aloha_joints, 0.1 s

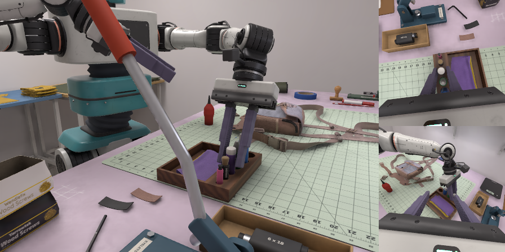R joints 94 65 -80 127 -94 47 18, 486 -97 229, 52 63 -58, 77 -64 0, 80. L joints 89 0 -90 38 -76 70 -39, 633 -55 58, 10 -39 -91, -97 -26 0, 29. Torso joints 383. Base. Camera 948 -475 291, -69 66 -30, 69 72 0
[1.549, -0.007, -1.573, 0.671, -1.322, 1.218, -0.684, 0.22, 1.643, 1.130, -1.389, 2.211, -1.648, 0.821, 0.306, 0.63, 0.383, 0.000, 0.000, 0.000]

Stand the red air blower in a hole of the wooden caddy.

[1.559, 0.009, -1.571, 0.694, -1.321, 1.226, -0.674, 0.22, 1.643, 1.130, -1.389, 2.212, -1.648, 0.821, 0.307, 0.63, 0.383, 0.000, 0.000, 0.000]
